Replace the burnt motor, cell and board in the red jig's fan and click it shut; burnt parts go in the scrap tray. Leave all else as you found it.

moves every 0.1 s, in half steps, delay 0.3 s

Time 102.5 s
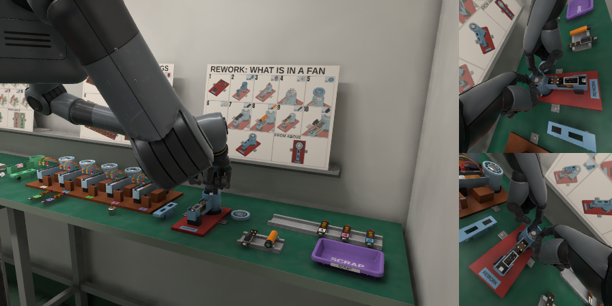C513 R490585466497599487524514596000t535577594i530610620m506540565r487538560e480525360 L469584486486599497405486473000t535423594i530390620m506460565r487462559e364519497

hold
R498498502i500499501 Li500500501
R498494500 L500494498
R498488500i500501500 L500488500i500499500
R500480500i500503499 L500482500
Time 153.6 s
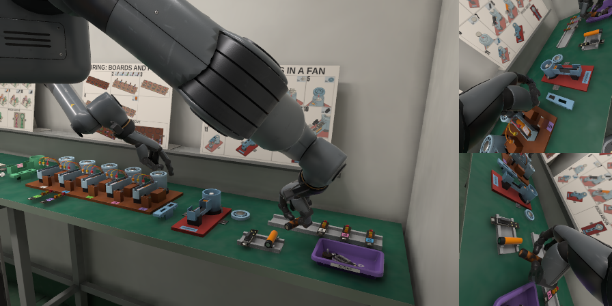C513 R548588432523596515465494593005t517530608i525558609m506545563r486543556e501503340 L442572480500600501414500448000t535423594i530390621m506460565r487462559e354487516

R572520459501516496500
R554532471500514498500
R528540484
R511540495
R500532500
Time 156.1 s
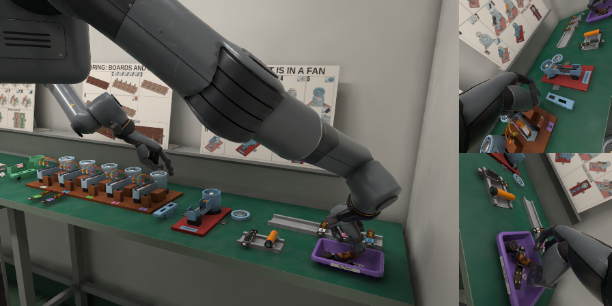C513 R569594419527596511482493598015t517525608i526567609m506544575r487540567e501505347 L442572480500600501414500448000t535423594i530390621m506460565r487462559e354487516

R477498509500488502500
R464498513500482502500
R455496520499476504500e504494499
R448496523497470504500
R444496527497468504500
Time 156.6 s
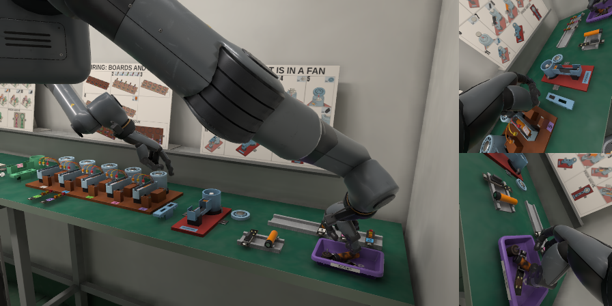C513 R565594421525596513474493596015t517525608i526568609m506544575r487540567e501506346 L442572480500600501414500448000t535423594i530390621m506460565r487462559e354487516

R438498528495468505500
R438496528495466505500
R440494528497466504500
R440496526497468504500
R440496528496468503500
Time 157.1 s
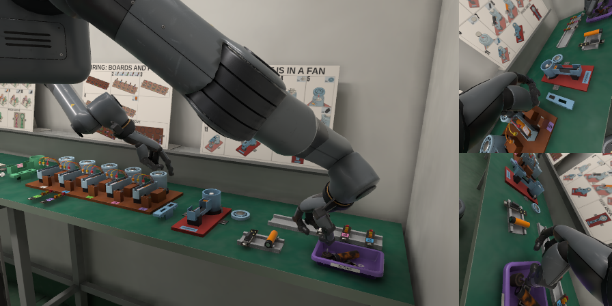C513 R549593428517597517447495585015t517525608i526568609m506544575r487540567e501505348 L442572480500600501414500448000t535423594i530390621m506460565r487462559e354487516

R442496526496468503500
R446496525496470503500
R453500522496474503500
R468508516496482501500
R481518509498488502500
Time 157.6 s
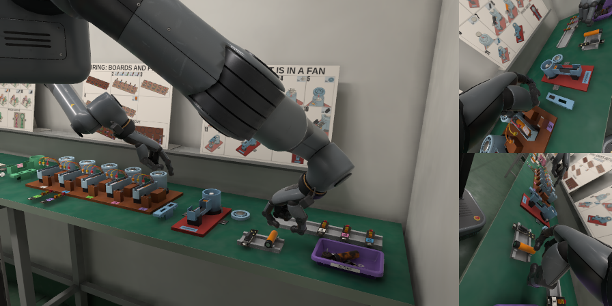C513 R533592436509598517425495566015t517525608i526568609m506544575r487540567e502506352 L442572480500600501414500448000t535423594i530390621m506460565r487462559e354487516

R492514503
R496506501
hold
hold
R500514498
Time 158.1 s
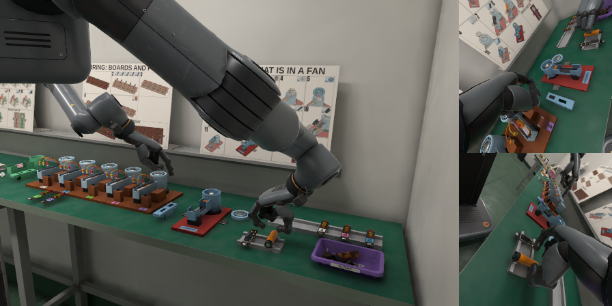C513 R528595438506598516419496558015t517525608i526568609m506544575r487540567e501507356 L442572480500600501414500448000t535423594i530390621m506460565r487462559e354487516

R500530498e498504516
R500530500
R500520500
R500510500
hold
hold
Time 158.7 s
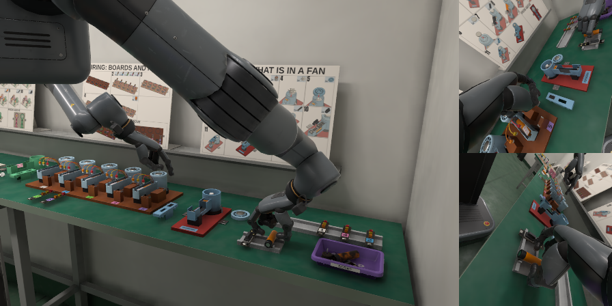C513 R528600438506598516419495558015t517524608i526568609m506544575r487540567e500508359 L442572480500600501414500448000t535423594i530390621m506460565r487462559e354487516

Rt501503500i500497500
R500500500t500505500i499495500
hold
Rt500503500i500495500
Ri499495500
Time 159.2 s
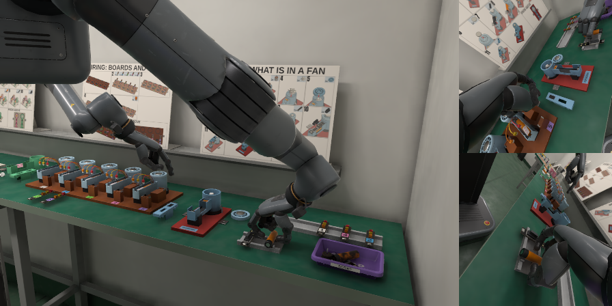C513 R528601438506598516419496558012t517527608i526566609m506544575r487540567e500508360 L442572480500600501414500448000t535423594i530390621m506460565r487462559e354487516

Rt500501500i499495500
Rt500496500i499495500
Ri499495500
Rt501501499i500499499
Rt501506499i500498498m500500498r500500498
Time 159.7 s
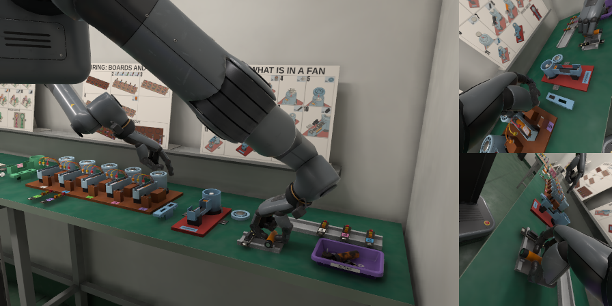C513 R528601438506598516419496558006t517529608i525559609m506544575r487540567e500508360 L442572480500600501414500448000t535423594i530390621m506460565r487462559e354487516

Rt501508498i500497497m500500497r500500497
Rm500500497r500500497
Rt500506498i499494497m500500497r500500497
Rm500500497r500500497
Rt501506498m500500497r500500497
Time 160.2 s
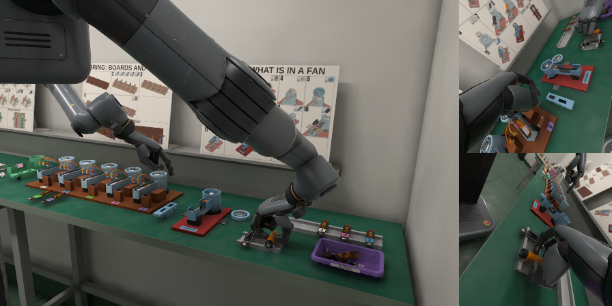C513 R528601438506598516419496558005t517529607i525558609m506544572r487540564e500508360 L442572480500600501414500448000t535423594i530390621m506460565r487462559e354487516

Rm500500497r500500497
hold
R500498500m500500497r500501497
R500492500
R500482500m500500497
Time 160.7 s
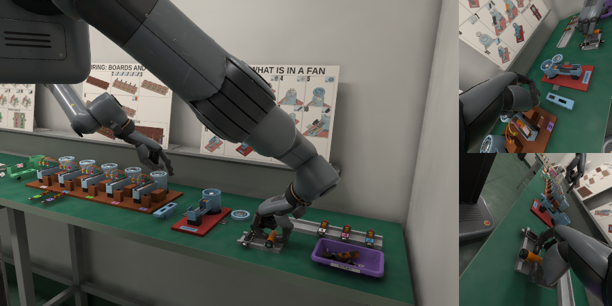C513 R528601438506598516419496558005t517530608i525558609m506544568r487540560e500508360 L442572480500600501414500448000t535423594i530390621m506460565r487462559e354487516

R496468503r500501499
R487460508
R465466523500502500500m500501499r500501499
R438476538
R421482550500502500500
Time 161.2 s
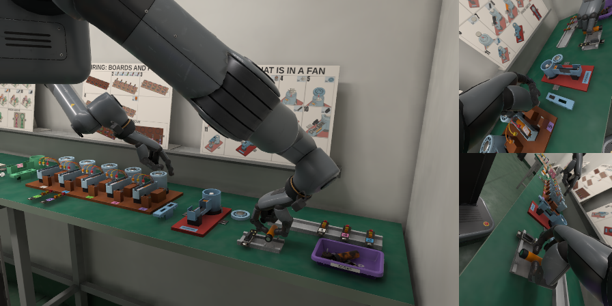C513 R527595439507598516419496558005t517530608i525557609m506544564r487542557e502506356 L442572480500600501414500448000t535423594i530390621m506460565r487462559e354487516

R416482555
R411482559502502500500e497506510
R414484557
R414482555500502500500
R414482555
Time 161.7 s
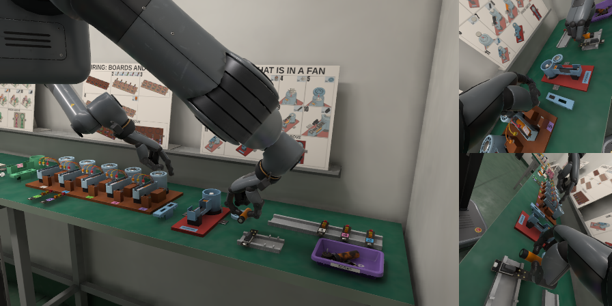C513 R506589452507598516420496560005t517530608i525557609m506545564r486543556e500508355 L442572480500600501414500448000t535423594i530390621m506460565r487462559e354487516

R420484552502502500500
R429488545502502500500
R452502530
R471514518
R487512508
